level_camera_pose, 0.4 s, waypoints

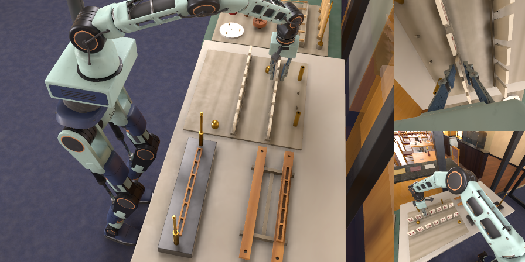R 305 1077 1153, 2 100 9, -98 0 22, 26. Base. Camera 1145, 0 77 63, 100 0 0
R576769538502600509402500522026 B500500500

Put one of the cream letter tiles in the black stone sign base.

R576769538502600509402500522000
